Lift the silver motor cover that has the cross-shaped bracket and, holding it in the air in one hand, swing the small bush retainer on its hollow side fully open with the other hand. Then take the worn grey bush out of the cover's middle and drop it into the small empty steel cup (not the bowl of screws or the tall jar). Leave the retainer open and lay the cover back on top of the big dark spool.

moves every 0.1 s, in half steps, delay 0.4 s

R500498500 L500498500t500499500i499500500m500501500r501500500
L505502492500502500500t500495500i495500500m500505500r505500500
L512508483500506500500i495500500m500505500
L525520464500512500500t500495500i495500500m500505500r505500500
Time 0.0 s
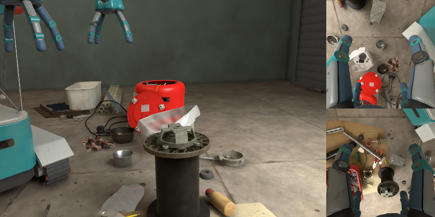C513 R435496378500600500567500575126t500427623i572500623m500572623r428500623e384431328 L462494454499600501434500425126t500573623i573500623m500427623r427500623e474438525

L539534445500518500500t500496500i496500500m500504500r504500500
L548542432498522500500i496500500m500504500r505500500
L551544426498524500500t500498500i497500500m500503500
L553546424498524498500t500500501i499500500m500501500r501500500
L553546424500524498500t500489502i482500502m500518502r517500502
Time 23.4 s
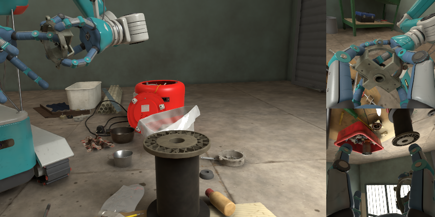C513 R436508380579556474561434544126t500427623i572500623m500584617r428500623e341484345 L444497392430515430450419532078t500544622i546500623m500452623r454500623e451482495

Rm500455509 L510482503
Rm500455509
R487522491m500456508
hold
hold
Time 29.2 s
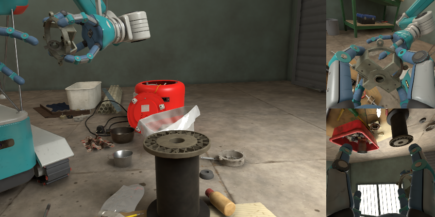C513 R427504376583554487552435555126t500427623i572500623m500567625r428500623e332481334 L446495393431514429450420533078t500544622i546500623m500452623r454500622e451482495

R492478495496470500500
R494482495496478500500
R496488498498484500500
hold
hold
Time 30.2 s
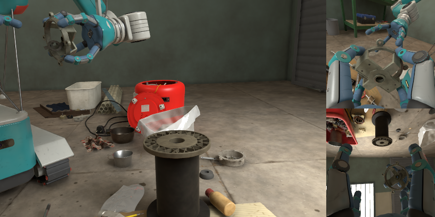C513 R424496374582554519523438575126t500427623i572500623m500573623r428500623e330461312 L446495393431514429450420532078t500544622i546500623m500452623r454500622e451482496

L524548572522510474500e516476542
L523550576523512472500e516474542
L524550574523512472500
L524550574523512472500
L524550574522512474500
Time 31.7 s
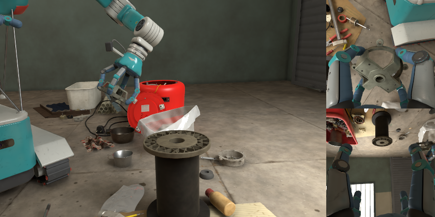C513 R424496374582554519524438575126t500427623i572500623m500573623r428500623e330461312 L463535447450583475413453517078t500544622i546500623m500452623r454500622e461463520

L517562558516508483500m502554475
L514562551513506485500i447501474m502554475
L512558543509506485500i447501474m502554475
L509544533507504489500i447501474m502554475r552501475
L506528521505502494500i447501474m502554475r552501475
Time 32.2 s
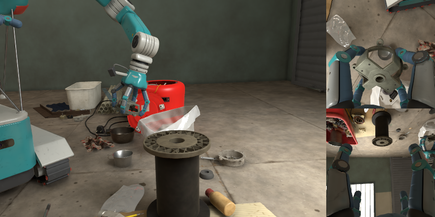C513 R424496374582554519524438575126t500427623i572500623m500573623r428500623e330461312 L469551466469595496406470518078t500544622i546500623m500452623r454500622e459461524

L503512510i447501474m502554475r552501475
L502500504502500498500i447501474m502554475r552501475
L500496500i447501474m502554475r552501475
Li447501474m502554475r552501475
Li447501474m502554475r552501475
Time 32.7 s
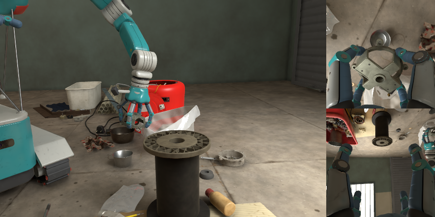C513 R424496374582554519524438575126t500427623i572500623m500573623r428500623e330461312 L472564476478598504405478520078t500544622i546500623m500453623r454500622e457465522

Li447501474m503554475r552501475
Li447501474m503554475r552501475
L502496498i447501474m503554475r552501475
Li447501474m503554475r552501475
L500496500i447501474m503554475r552501475
Li447501474m503554475r552501475
Li447501474m503554475r552501475
L496502500i447501474m503554475r552501475
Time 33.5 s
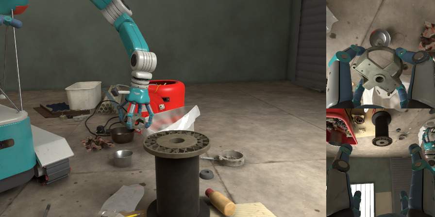C513 R424496374582554519524438575126t500427623i572500623m500573623r428500623e330461312 L472564476479598505404478520078t500544622i546500623m500453623r454500622e457465522

L490512497i447501474m503554475r552501475
L482526494498500500500i447501474m503554475r552501475
L473542492i447501474m503554475r552501475
L464552493i447501474m503554475r552501475
L463558491i447501474m503554475r552501475
L470556493500498500500i447501474m503554475r552501475
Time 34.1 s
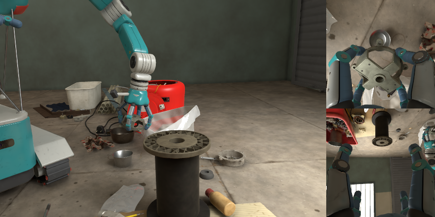C513 R424496374582554519524438575126t500427623i572500623m500573623r428500623e330461312 L471566475479598504404478520078t500544622i546500623m500453623r454500622e456466521

L480550496i447501474m503554475r552501475
L488542497i447501474m503554475r552501475e481528470
L494534497i447501474m503554475r552501475
L494526501i447501474m503554475r552501475
L494518503i447501474m503554475r552501475
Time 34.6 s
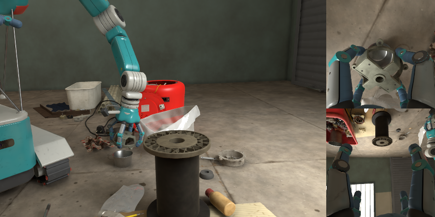C513 R424496374582554519524438575126t500427623i572500623m500573623r428500623e330461312 L463581473479598504404478519078t500544622i546500623m500453623r454500622e451475515

L492516501i447501474m503554475r552501475
L494516499i447501474m503554475r552501475
L496516500i447501474m503554475r552501475
L492522503i447501474m503554475r552501475
L488524505i447501475m503553476r552501476
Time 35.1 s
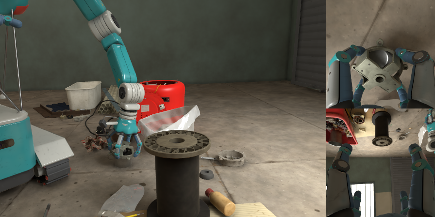C513 R424496374582554519524438575126t500427623i572500623m500573623r428500623e330461312 L461590473479598504404478520078t500544622i546500623m500453623r454500622e447480508

L481522508m500554476r553500475
L488516505
hold
hold
hold
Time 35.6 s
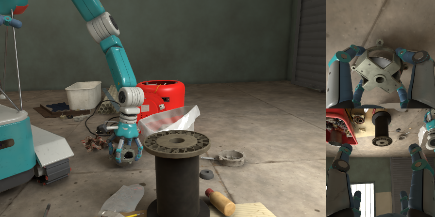C513 R424496374582554519523438575126t500427623i572500623m500573623r428500623e330461312 L461593472481598503404481520078t500544622i546500623m500453622r455500622e447482505

R500496500
hold
hold
hold
hold
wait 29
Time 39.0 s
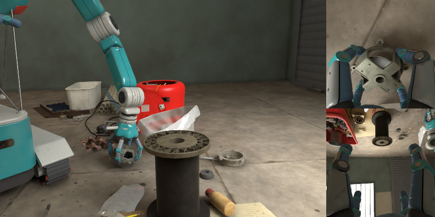C513 R424496374582553519523438575126t500427623i572500623m500573623r428500623e330461312 L461593472480598503404480520078t500545622i546500623m500453622r455500622e447482504

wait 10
L490514505
L492510505
L494504503501500506500
L494498501
L494494503
L492492503502500504500
L490492503
L486496505
L483500507
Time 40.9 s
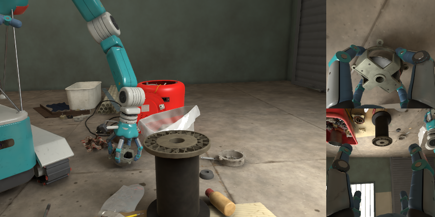C513 R424496374582554519524438575126t500427623i572500623m500573623r428500623e330461312 L461593472479598503404478520078t500544622i546500623m500453622r455500622e447482505

L485502507
L488502505
L492500501
L496498500
hold
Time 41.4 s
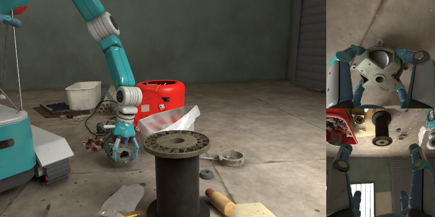C513 R424496374582554518523438575126t500427623i572500623m500573623r428500623e330461312 L458592474477597504405477520078t500544622i546500623m500453622r455500622e446481506

hold
L500498500
L500498498498500500500
L498500498
L496502498
L498504498500500498500
L500506498
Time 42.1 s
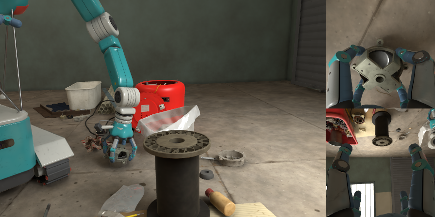C513 R424496374582554519524438575126t500427623i572500623m500573623r428500623e330461312 L456593474477597504405477520078t500544622i546500623m500453622r455500622e445482507

L500504500
L498502500
hold
hold
hold
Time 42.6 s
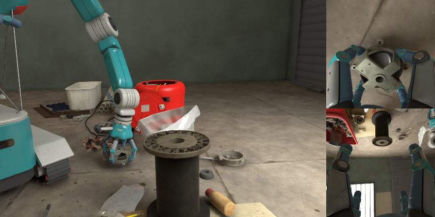C513 R424496374582554519524438575126t500427623i572500623m500573623r428500623e330461312 L456594473478597503405478520078t500544622i546500623m500453622r455500622e445482506

hold
L500500500
L500502500
L500502500
hold
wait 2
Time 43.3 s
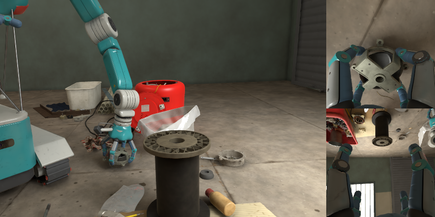C513 R424496374582554519524438575126t500427623i572500623m500573623r428500623e330461312 L456595473478597503405478520078t500544622i546500623m500453622r455500622e445483505

L500500500t500471492i457500485m500543486r543500485
Lt500490498i484500498m500516498r516500498
Lt500501500i501500500m500499500r499500500
Lt500502500i502500500m500498500r498500500
Lt500503500i502500500m500497500r497500500
L500498500t500503500i503500500m500497500r497500500
Lt500512500i511500500m500489500r488500500
Lm500491500
Lt500508500r492500500
Li503500500m500498500
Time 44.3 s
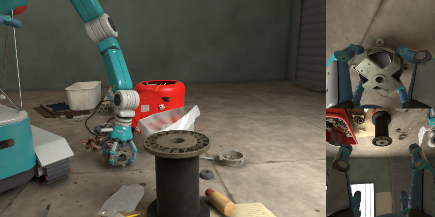C513 R424496374582554519524438575126t500427623i572500623m500573623r428500623e330461312 L456595473478597503405478520084t500547622i549500623m500450622r452500622e445483505

Lt500501501r499500501
hold
hold
hold
hold
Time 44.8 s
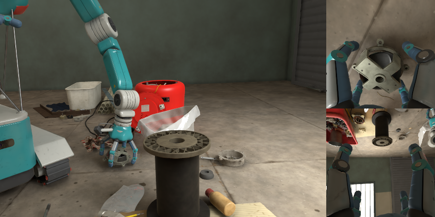C513 R424496374582554519524438575126t500427623i572500623m500573623r428500623e330461312 L456595473478597503405478520105t500559622i559500623m500441623r441500623e445483505

L502490500
L504478500
L504466500498500496500
L504456500499500490500e496480546
L504452500498500482500
L502456500498500478500
L500468500498500482500
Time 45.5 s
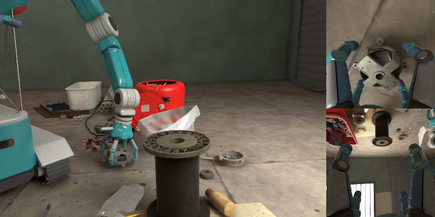C513 R424496374582554519524438575126t500427623i572500623m500573623r428500623e330461312 L456593473478597503405478520106t500560623i560500623m500441623r440500623e445482507

L500478500499500488500
L500488500
hold
L500498500498500500500
hold
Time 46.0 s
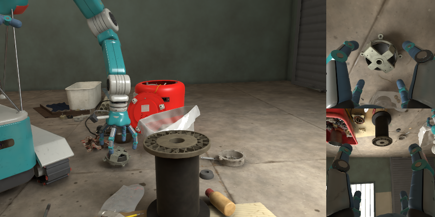C513 R424496374582554519524438575126t500427623i572500623m500573623r428500623e330461312 L457583473492600501402492520106t500560623i560500623m500441623r440500623e444477519

hold
Lt500499500
Lt500487504i495500503m500506503r506500502
Lt500465506i481500507m500521506r517500506
Lt500445501i467500508m500530508r530500507
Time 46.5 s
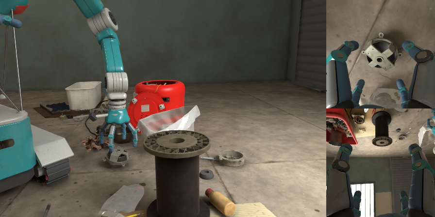C513 R424496374582554519524438575126t500427623i572500623m500573623r428500623e330461312 L457582473495600501402495520106t500560623i560500623m500441623r440500623e443476520

Lt500435487i462500504m500534506r535500505
Lt500449481i475500502r527500502
Lt500470484i488500500m500514500r522500499
Lt500489492i494500499m500509499r505500500
Lt500497498i493500497m500508496r504500497
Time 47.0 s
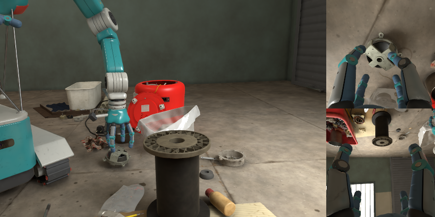C513 R424496374582554519524438575126t500427623i572500623m500573623r428500623e330461312 L457582473495600501402495520045t500518629i541500631m500459630r458500630e443476520

Lt500504503i492500487m500511487r504500488
Lt500515508i496500472m500510471r504500472
Lt500516508i501500465m500502464r500500465
Lt500517509i507500473m500506467r494500473
Lt500509504m500502478
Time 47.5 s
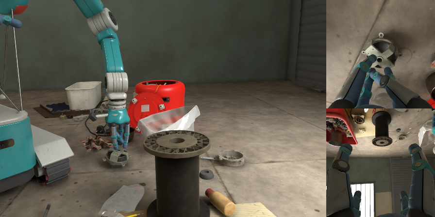C513 R424496374582554519524438575126t500427623i572500623m500573623r428500623e330461312 L457582473495600501402495520000t500482615i518500629m500478631r481500629e443476520

Lt500504501m500497493
Li503500498m500497498r497500498
L498498500
L498504500502500498500
L496508500
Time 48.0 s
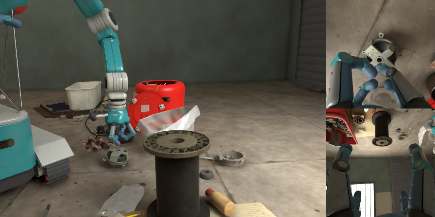C513 R424496374582554519524438575126t500427623i572500623m500573623r428500623e330461312 L457582473495600501402495520001t500498623i517500592m500483592r483500592e443476520

L496510498502500496500
L496510498
L496510500
L496508502
L498508502
